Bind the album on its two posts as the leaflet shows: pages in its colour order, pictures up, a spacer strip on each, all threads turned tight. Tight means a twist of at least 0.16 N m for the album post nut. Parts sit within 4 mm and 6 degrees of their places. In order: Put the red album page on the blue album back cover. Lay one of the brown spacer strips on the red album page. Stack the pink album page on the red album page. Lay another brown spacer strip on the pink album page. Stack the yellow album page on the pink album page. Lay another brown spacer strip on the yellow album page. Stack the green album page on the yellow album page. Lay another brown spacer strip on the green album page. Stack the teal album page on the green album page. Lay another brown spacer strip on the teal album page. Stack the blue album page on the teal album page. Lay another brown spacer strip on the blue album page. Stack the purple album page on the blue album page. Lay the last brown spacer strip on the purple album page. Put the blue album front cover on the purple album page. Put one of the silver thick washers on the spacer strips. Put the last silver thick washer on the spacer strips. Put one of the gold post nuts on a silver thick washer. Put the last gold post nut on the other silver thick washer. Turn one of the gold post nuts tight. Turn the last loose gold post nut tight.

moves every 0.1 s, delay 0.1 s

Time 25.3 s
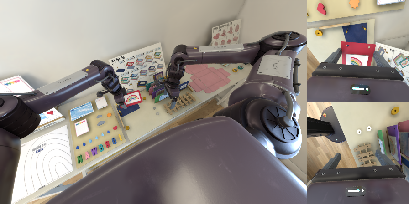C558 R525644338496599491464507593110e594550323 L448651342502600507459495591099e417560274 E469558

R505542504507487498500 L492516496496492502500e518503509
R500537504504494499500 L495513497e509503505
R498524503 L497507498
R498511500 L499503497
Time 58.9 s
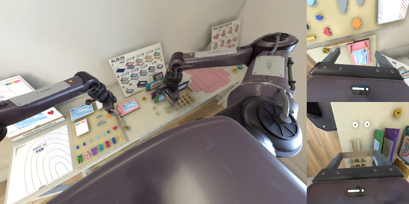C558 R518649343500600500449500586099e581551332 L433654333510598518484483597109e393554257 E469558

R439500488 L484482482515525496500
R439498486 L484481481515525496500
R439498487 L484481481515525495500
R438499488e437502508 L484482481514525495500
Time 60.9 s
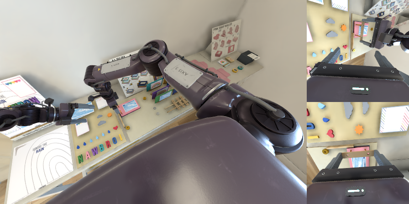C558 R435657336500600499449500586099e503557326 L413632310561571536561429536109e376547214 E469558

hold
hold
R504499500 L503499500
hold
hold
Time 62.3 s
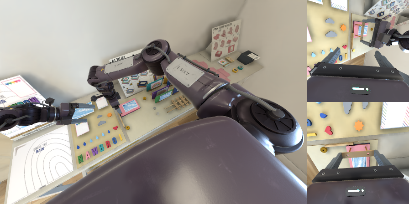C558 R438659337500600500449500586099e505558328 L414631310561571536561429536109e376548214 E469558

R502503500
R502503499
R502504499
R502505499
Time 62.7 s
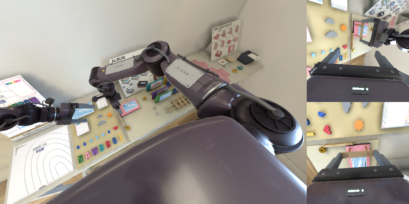C558 R439661337500600500449500586099e505559328 L414632310561571536561429536109e376548214 E469558

R502510499
R502519500
R501524500
R501526499500500500511
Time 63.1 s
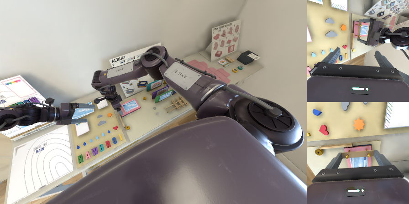C558 R438669337500600500449500586099e504564326 L414631310561571536561429536109e376548214 E469558

R502518499
R502507499
hold
hold
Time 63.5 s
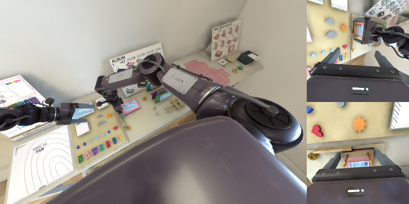C558 R438674337500600500449500586110e502568324 L414631310561571536561429536109e376548214 E469558

hold
R502498500
R502490500
R502479499
R503462500
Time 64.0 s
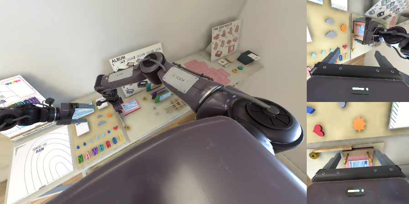C558 R439670337500600500449500586110e504565326 L414632310561571536561429536109e376548214 E469558

R508451503e511469512
R525456513
R542470523500500499460
R553481529499500500460
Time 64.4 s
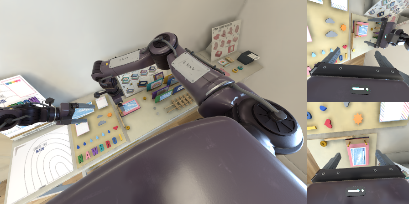C558 R446653342500600501449499586110e511555332 L414631310561571536561429536109e377547214 E469558

R556488531499500500460
R556491531
R556492531500500500460e543488507
R555493531500500500460e542489504
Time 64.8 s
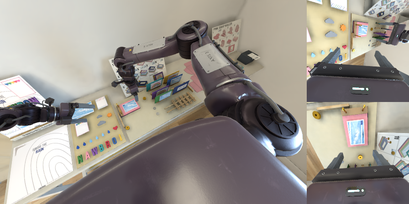C558 R469648355500600500449500586086e533549339 L414631310561571536561429536109e376547214 E469558

R554493533501500500460
R553496536501500500472
R552498539501500500500
R550499540
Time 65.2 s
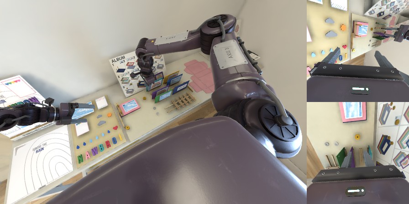C558 R495646374499600501449499586036e555546340 L414631310561571536561429536109e376547214 E469558

R549500540501500501500e519499497
R549500540502500501500e515498497
R549499540502500500500e511502498
R549499540502500501500e508509499
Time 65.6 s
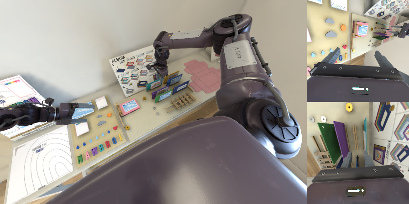C558 R516646392498600503449496586036e563545338 L414631310561571536561429536109e376547214 E469558

R549500539e500512501
R548499538502500500500e493513502
R543499535502500500500e486514505
R532500525
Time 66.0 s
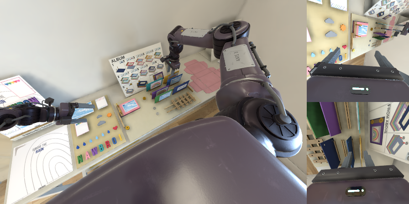C558 R536646409497600505449494586036e562551339 L413631310561571536561429536109e376547214 E469558

R520499515502500500500
R509497507
hold
R500499498500500500500
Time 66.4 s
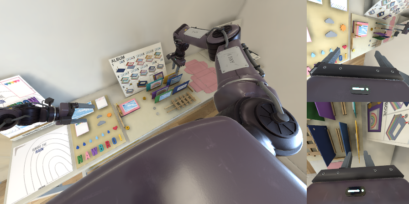C558 R542646414497600506449493586036e560552339 L414631310561571536561429536109e376547213 E469558

hold
hold
hold
hold
R499498497
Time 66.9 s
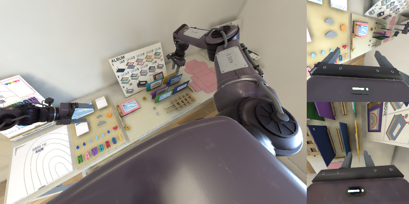C558 R542646414497600506449493586036e560552339 L414631310561571536561429536109e376547213 E469558

R498499496
hold
hold
hold
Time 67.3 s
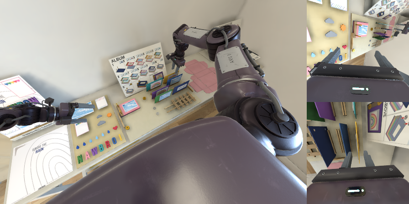C558 R541646414497600506449493586036e560552339 L414631310561571536561429536109e376547214 E469558

R500510498499500500500
R500521498499500499500
R499526499499500499500
R499523499500500500464
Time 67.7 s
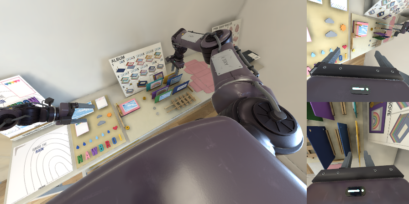C558 R541652414497600505449495586036e557556340 L413631310561571536561429536109e376547214 E469558

R500513498
hold
R500498497
hold
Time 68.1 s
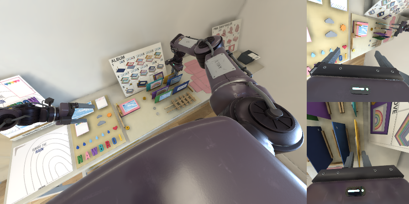C558 R541657414497600505449495586010e553560340 L414631310561571536561429536109e376547213 E469558

hold
hold
hold
R501498497
R501490496
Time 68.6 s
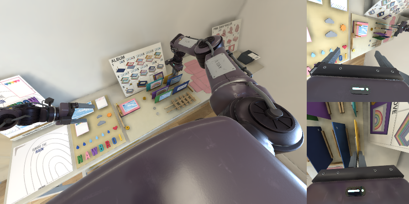C558 R541657414497600505449494586005e553560340 L414631310561571536561429536109e376547213 E469558

R501479496
R501463495
R502449494
R502441493499501500500
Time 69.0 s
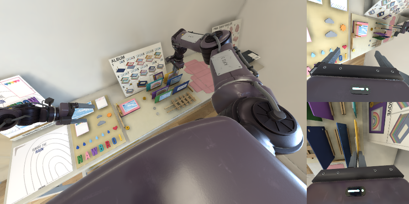C558 R541646414497600505449494586005e560551339 L414631310561571536561429536109e376547213 E469558

R499443490498503500500
R490462477494509501500 L504500501
R481483464489516503500e500491499 L509500504
R477496458487520503500e501494499 L518500509
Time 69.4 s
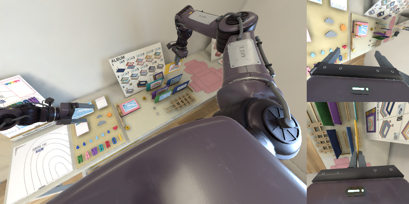C558 R539626407496600500458499591005e565542338 L415631311561571536561429536109e376548215 E469558

R475499457487521503500e503493498 L526499514
R476501457487521504500e505494498 L533499518e504501524
R476501457487521504500e507497497 L538499521e505501530
R476501457487520504500e510502497 L541499522
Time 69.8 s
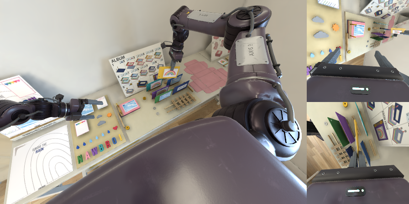C558 R530626391490598485484513598005e569540336 L425631317561571536561429537109e377548221 E469558

R475500458487520504500e510503497 L540500521
R475500458486521504500e512505496 L539499521501500500500
R474499458487521504500 L539499521
R474500458487521504500 L539499522
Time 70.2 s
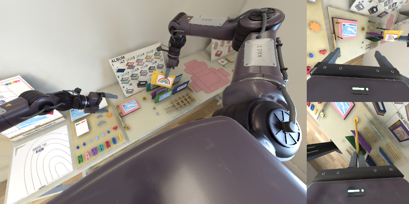C558 R517626371476592470516534593005e578542333 L444632328561571535561429536109e382550237 E469558

R474500459487521504500 L539499521
R474499459487521504500 L539499521
R473499459487521504500 L538499521
R472501461486521504500 L534499518
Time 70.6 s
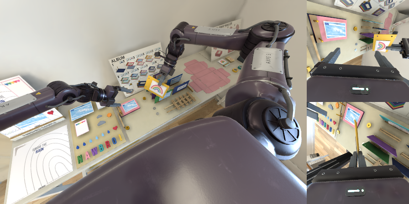C558 R506626354461585463541551575005e588548328 L462631339561571536561429536109e389553251 E469558

R471503464486521504500 L528499515e519502524
R469506470487521504500 L519500510
R469508477488520504500 L511499505
R476508484491515503500 L505499502
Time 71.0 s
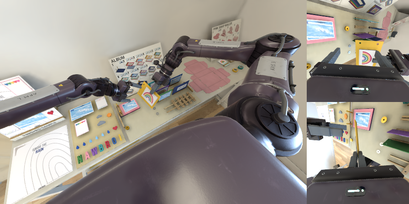C558 R493628340446575462558566548005e592554325 L472632345561571536561429536109e395554258 E469558

R484506490495509502500
R492502495497505502500 L499499498
R498500498499502501500
hold
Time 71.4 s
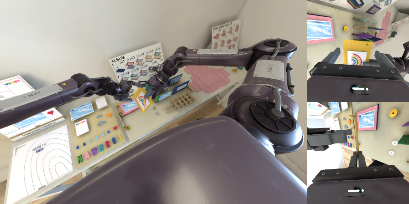C558 R488630337439570464561571535005e593555324 L474631346561571536561429536109e395554258 E469558

hold
hold
hold
R499500499 L498499499
L497499498
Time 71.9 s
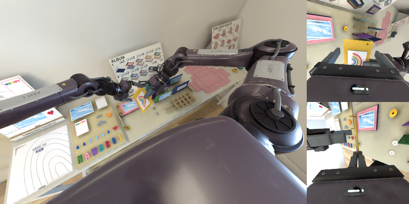C558 R488631337439570464561571536005e593555324 L473631346561571536561429536109e395554258 E469558

R499500499
hold
hold
L501500499
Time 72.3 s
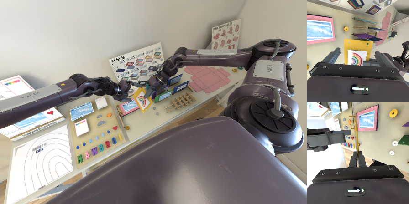C558 R488631337439570464561571536005e593555324 L473631345561571536561429536109e395554258 E469558

L504505501
L508509504
L509511505
L509509504500500499478
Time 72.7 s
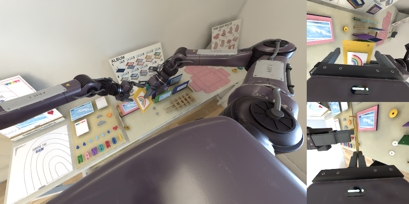C558 R488631337439570464561571536005e593555324 L476635347561571536561429536109e398556261 E469558

L505505502
L501501500501500500500
L499499498
hold
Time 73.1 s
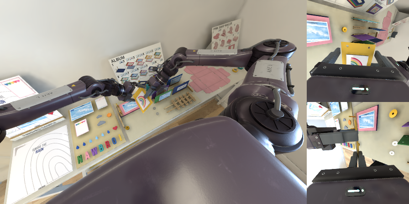C558 R488631337439570464561571536005e592555324 L477637348561570536561429536099e399558262 E469558

hold
R500499499500500500527
hold
hold
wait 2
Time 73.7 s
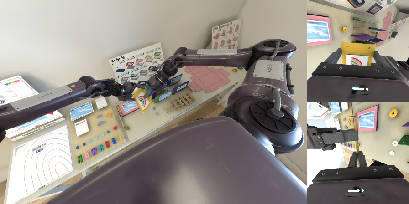C558 R488631337439570464561571536022e592555324 L477637348561570536561429536099e399558262 E469558

hold
R501498499
R506492502
R513486506501499500500
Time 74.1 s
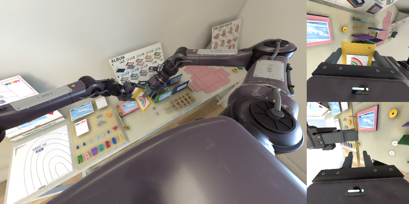C558 R488630337439570464561571536032e593555324 L477637348561570536561429536099e399558262 E469558

R525482509504494499500 L497500498498496501500
R534483510507488498500 L494502498495491501500
R535496507511480497500 L488505498491485502500
R533510502514474496540e491492508 L483508497487478503500
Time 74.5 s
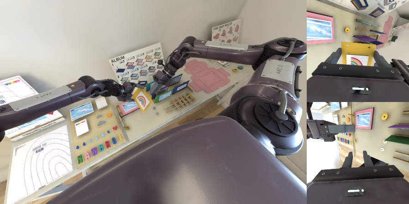C558 R502624342447576462554565553032e596552322 L474638348555574538556433549099e398558261 E469558

R532516500516472495540 L479510497485474504500
R532516501516471495540 L478510496485473505500
R532517501516471495540 L479509495484473505500e510497509
R532517501517471495540 L480509495484472505500e513497511
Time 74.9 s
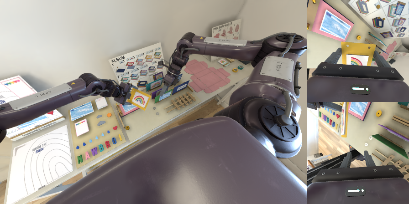C558 R516632343468587463528546584054e594550323 L465643347534586537533452581099e400557263 E469558

R533517502517472495540 L480509495484472505500e516499513
R532516503516472495540 L479509494484472505500e519501515
R531515503516472495528 L479509494484472504500e519502513
R530515503516472495500 L479509494485472504500
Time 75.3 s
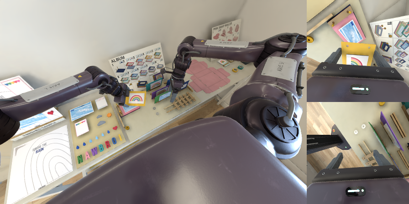C558 R530639345488597477490522597110e597550321 L456647345515596526496475597099e406557268 E469558

R531516503516472495500 L479509493484473505500
R528518504516473496500 L481508492484473505500
R520531506512479497500 L484510492486476504500e530505514
R511542507508487497500 L486512493489480503500e529502514
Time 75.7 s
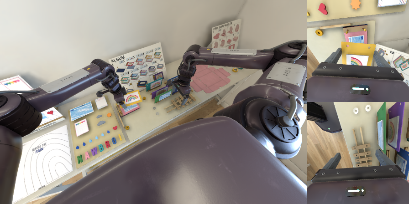C558 R541649348498600496454502589110e601553316 L447651342502600506458496591099e417559274 E469558

R503538506504494498500 L489514496494488502500e521503510
R498526504 L494514498
R498511501 L497510497500500500500
R499502498 L499505496
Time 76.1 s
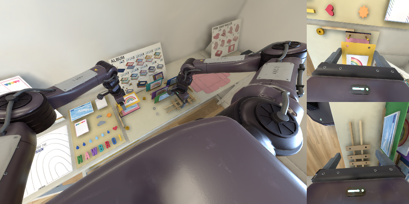C559 R542662350500600500449501586110e598554319 L445658341500600500449500586099e422561275 E469558

L500502497
hold
hold
hold
